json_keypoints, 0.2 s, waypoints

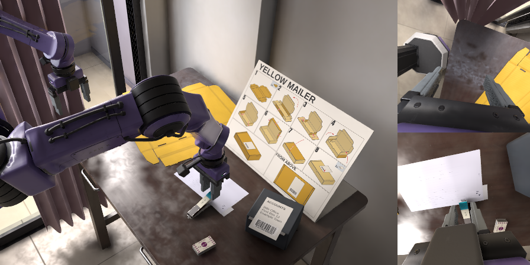R 532 -296 54, 0 0 -100, -2 -100 0, 30. L 412 214 141, 0 0 -100, 100 0 0, 91. Base. Camera -12 -823 957, 51 54 -67, 73 -69 0
{"right": {"points": [532.2, -296.0, 174.3, 532.5, -271.0, 54.3, 531.4, -321.3, 54.4]}, "left": {"points": [412.1, 213.4, 261.3, 467.3, 213.8, 141.3, 356.8, 213.4, 141.3]}, "base": [0.0, 0.0, 0.000]}

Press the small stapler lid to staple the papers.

{"right": {"points": [533.5, -296.0, 158.8, 534.0, -271.1, 38.8, 533.0, -321.4, 38.9]}, "left": {"points": [412.1, 213.2, 261.2, 467.8, 213.5, 141.1, 356.3, 213.1, 141.2]}, "base": [-0.2, 0.0, 0.000]}
